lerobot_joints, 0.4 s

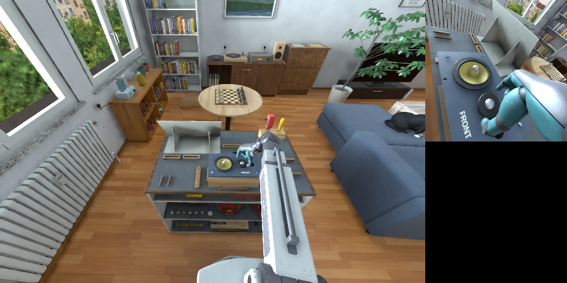R joints 9 88 55 30 -72 -49, 626 11 175, -15 7 -99, 78 62 -7, 43, tips 15 4 122, 15 89 122, 6 36 87, -9 31 78, -18 32 70. Torso joints 694. Base. Camera 36 173 879, 73 2 -69, 2 -100 0
{"j1.pos": 9.0, "j2.pos": 88.4, "j3.pos": 55.4, "j4.pos": 30.0, "j5.pos": -72.3, "j6.pos": -49.2, "grip.pos": 47, "thumb_x.pos": 15.3, "thumb_y.pos": 4.3, "thumb_z.pos": 121.6, "index_x.pos": 15.4, "index_y.pos": 89.4, "index_z.pos": 122.1, "middle_x.pos": 5.9, "middle_y.pos": 36.0, "middle_z.pos": 86.8, "ring_x.pos": -8.5, "ring_y.pos": 31.3, "ring_z.pos": 78.1, "little_x.pos": -18.5, "little_y.pos": 32.2, "little_z.pos": 70.2, "t1.pos": 694.0, "forward.pos": 0.0, "left.pos": 0.0, "turn_left.pos": 0.0}

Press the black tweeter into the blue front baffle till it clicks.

{"j1.pos": 9.0, "j2.pos": 88.4, "j3.pos": 55.4, "j4.pos": 30.1, "j5.pos": -72.2, "j6.pos": -49.2, "grip.pos": 27, "thumb_x.pos": 15.4, "thumb_y.pos": 15.8, "thumb_z.pos": 121.6, "index_x.pos": 15.5, "index_y.pos": 76.3, "index_z.pos": 122.9, "middle_x.pos": 5.8, "middle_y.pos": 36.0, "middle_z.pos": 86.9, "ring_x.pos": -8.6, "ring_y.pos": 30.7, "ring_z.pos": 77.2, "little_x.pos": -18.2, "little_y.pos": 32.2, "little_z.pos": 70.2, "t1.pos": 694.0, "forward.pos": -0.1, "left.pos": 0.0, "turn_left.pos": 0.0}
